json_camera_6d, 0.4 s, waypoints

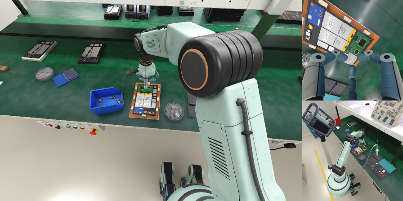R -23 -99 706, 0 53 85, 8 -84 53, 27, tips 0 -22 133, 19 10 132, -19 10 132. Base. Head 5 58. Camera 636, 0 -53 -85
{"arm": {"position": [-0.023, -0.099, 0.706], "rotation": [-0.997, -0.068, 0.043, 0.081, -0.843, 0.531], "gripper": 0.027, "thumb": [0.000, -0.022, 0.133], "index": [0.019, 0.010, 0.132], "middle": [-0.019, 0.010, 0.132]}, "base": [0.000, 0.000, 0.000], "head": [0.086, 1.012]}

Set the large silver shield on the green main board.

{"arm": {"position": [-0.055, -0.092, 0.767], "rotation": [-0.997, -0.069, 0.034, 0.077, -0.849, 0.523], "gripper": 0.012, "thumb": [0.000, -0.019, 0.131], "index": [0.017, 0.007, 0.130], "middle": [-0.016, 0.007, 0.130]}, "base": [0.000, 0.000, 0.000], "head": [0.086, 1.012]}
